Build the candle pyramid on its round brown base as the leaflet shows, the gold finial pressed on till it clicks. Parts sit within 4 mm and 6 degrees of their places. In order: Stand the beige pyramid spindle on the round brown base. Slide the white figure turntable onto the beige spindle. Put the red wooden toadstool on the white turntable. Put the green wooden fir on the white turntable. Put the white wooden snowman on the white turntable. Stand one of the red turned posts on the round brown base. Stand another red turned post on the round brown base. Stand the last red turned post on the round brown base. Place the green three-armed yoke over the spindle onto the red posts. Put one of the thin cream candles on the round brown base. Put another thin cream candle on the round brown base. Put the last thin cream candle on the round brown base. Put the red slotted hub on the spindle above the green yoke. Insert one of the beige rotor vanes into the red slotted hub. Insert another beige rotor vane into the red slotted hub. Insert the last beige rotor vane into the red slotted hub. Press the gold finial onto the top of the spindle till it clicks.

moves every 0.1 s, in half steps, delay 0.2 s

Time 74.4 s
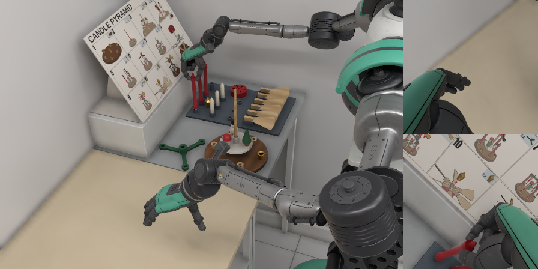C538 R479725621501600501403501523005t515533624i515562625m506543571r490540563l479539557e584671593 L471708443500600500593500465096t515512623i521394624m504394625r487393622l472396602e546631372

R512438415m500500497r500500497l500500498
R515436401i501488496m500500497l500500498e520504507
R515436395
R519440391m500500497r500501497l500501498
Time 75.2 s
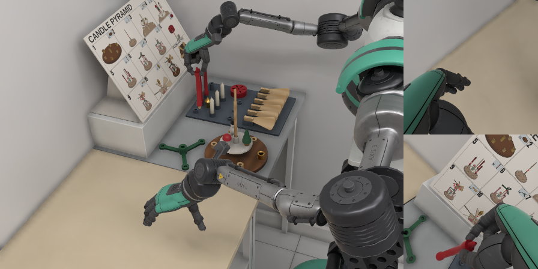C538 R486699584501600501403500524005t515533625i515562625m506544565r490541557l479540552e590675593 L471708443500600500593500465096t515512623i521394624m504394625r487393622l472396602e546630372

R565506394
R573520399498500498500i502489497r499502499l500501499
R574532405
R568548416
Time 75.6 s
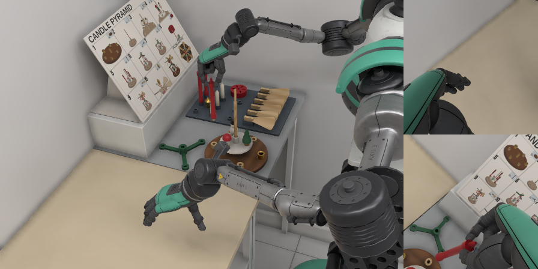C538 R498698561501600501403500524005t515533624i515562625m506545563r490542556l478541551e595681590 L471708443500600500593500465096t515512623i521394624m504394625r487393622l472396602e546631372

R559562430
R539576454
R522582475e532512494
R509566491
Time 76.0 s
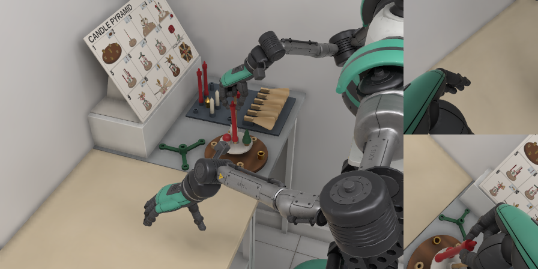C538 R512709544501600501403501524005t516533624i516562626m506545563r490543556l478542551e603687586 L471708443500600500593500465096t515512623i521394624m504394625r487393622l472396602e546631372

R502542498
R500518500
hold
hold
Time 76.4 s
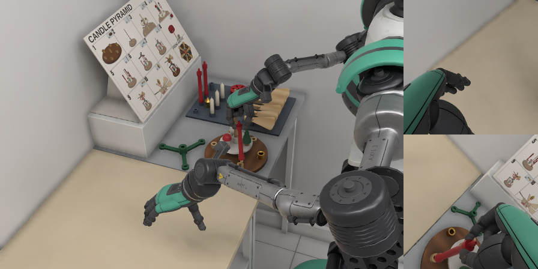C538 R514722543502600501403501524005t515534624i516562626m506545563r489543556l478542551e606688585 L471708443500600500593500465096t515512623i521394624m504394625r487393622l472396602e546631372

hold
R500500500
R500500500500500502500
R498500500502500504500
R498502498502500504500
R500506498
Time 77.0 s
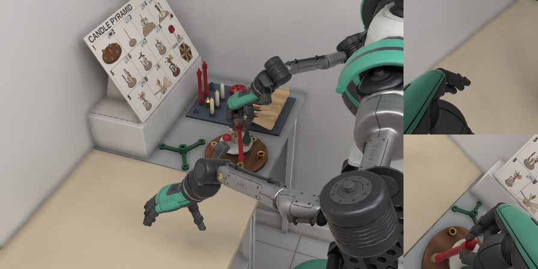C538 R514722542500600501403500524005t515534624i516562626m506545563r489543556l478542551e607688585 L471708443500600500593500465096t515512623i521394624m504394625r487393622l472396602e546631372

R502510498500500502500
R502510500502500502500
R502510500502500502500
R502510500
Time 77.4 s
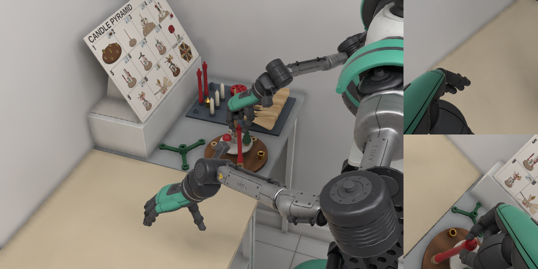C538 R514724542498600502403498524005t515534624i516562626m506545563r489543556l478542551e608688585 L471708443500600500593500465096t515512623i521394624m504394625r487393622l472396602e546631372

R504512500500500502500
R504512498
R502508498
hold
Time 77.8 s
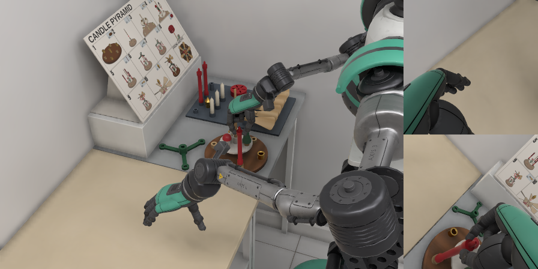C538 R514726542497600503403497524005t515534624i516562626m506545563r489543556l478542551e609688585 L471708443500600500593500465096t515512623i521394624m504394625r487393622l472396602e546631372

hold
Rt501505499i501494498
R500500502t500499500i500499500
Ri500501500
R500498500t500499500i500502500
Rt500498500i500502500
Rt500497500i500503500
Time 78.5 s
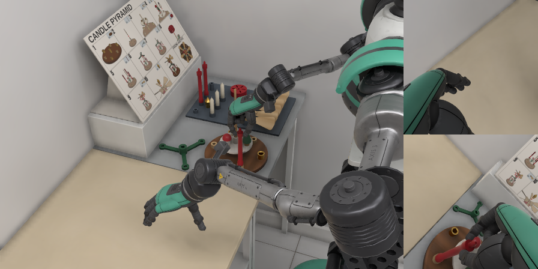C538 R515726542497600503403497524009t515531624i516564626m506545563r489543556l478542551e609688585 L471708443500600500593500465096t515512623i521394624m504394625r487393622l472396602e546631372

Rt500494500i500505500m500498503r500498504l501498503
R500496500t500494500i499504500m500497505r500499503l500499503
R500484500m500499509r500498507l500499503
R500468500m500500506r500500504l501497503
R498446502m500501504r500500504l501498504
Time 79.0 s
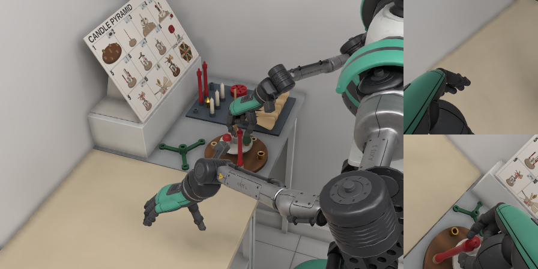C538 R515726542497600503403497524015t515526624i515569626m506542567r490542559l478541553e609688585 L471708443500600500593500465096t515512623i521394624m504394625r487393622l472396602e546631372

R493428508t500498500i500502500m500500502r500500502
R483424519500498500500t500496500i500504500m500500502r500500502
R466436532r500500502l501500502
R444462554500496498500m500501502
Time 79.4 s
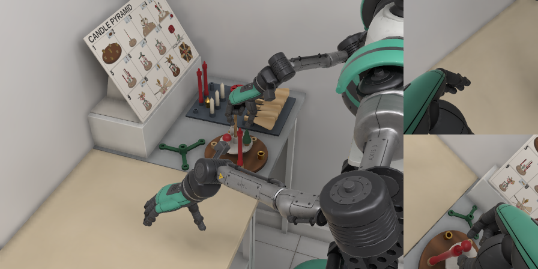C538 R513713543497600503403496524018t515524624i515570626m506543572r490541564l478539557e605686586 L471708443500600500593500465096t515512623i521394624m504394625r487393622l472396602e546631372

R427486573500496498500r500499501
R416500583500494500500e465472518
R416510587500494500500r500499501
R422512595500494500500
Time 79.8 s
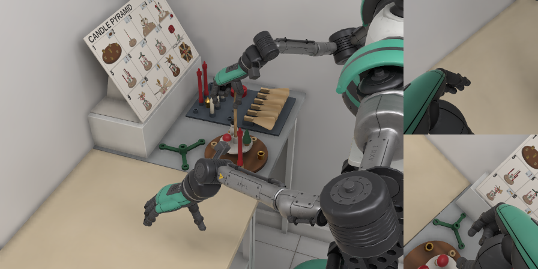C538 R500706556498600502402498521023t515521624i515573626m506543574r490541566l479539559e597682589 L471708443500600500594500465096t515512623i521394624m504394625r487393622l472396602e546630372

R429514602500494500500
R443514610500494500500
R458514615
R476516621500496502500
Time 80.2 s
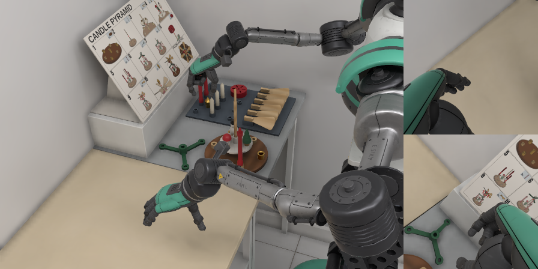C538 R484709577500600502401499516023t515521624i515573626m506544574r490540566l479539559e589676592 L471708443500600500594500465096t515512623i521394624m504394625r487393622l472396602e546630373

R490516624500494502500
R504514625500494500500
R514514625502494500500
R518514621502494500500
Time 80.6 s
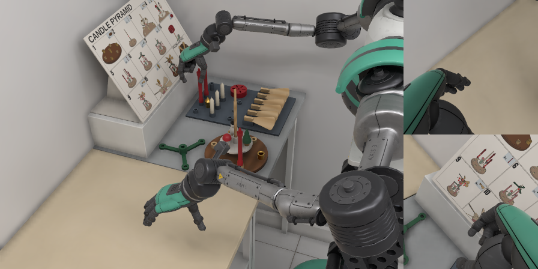C538 R480713606500600501401500511023t515521624i515573626m506544574r490540566l479539559e588671595 L471708443500600500593500465096t515512623i521394624m504394625r487393622l472396602e546630372

R517512613500496500500
R514514591500498500500
R510516565502498500500
R506520534502498500500
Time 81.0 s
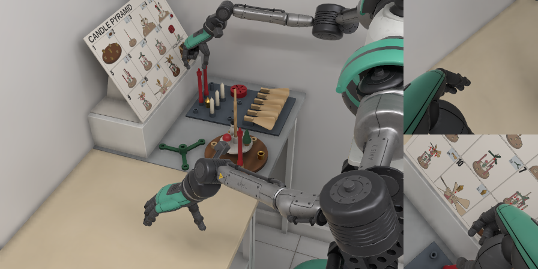C538 R483716627501600500400501508023t515521624i515573626m506544574r490540566l479539559e585665598 L471708443500600500594500465096t515512623i521394624m504394625r487393622l472396602e546630372

R503522514
R502516504
hold
hold
